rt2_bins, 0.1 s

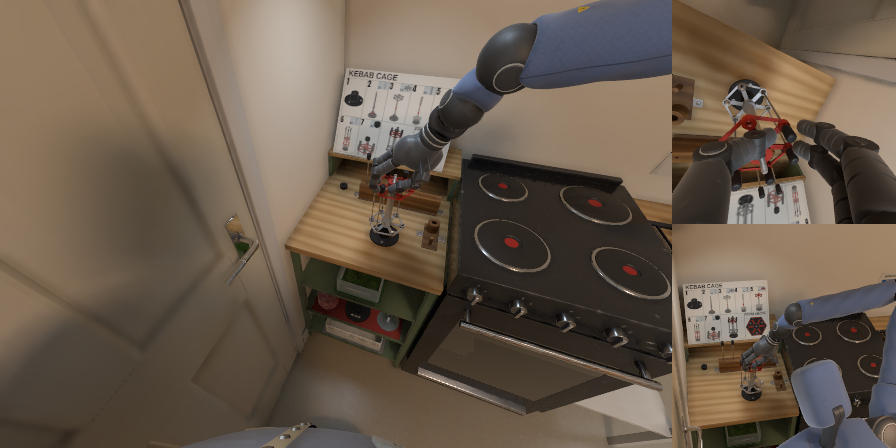R 703 -46 236, 24 39 -89, -13 92 37, 22, tips 0 -21 176, 15 26 178, -15 23 178. Base. Camera 136 6 655, 69 10 -71, 15 -99 0

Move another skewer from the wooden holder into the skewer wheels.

0 128 128 137 128 128 128 220 128 128 128 128 128 128 128 128 128 128 128 128
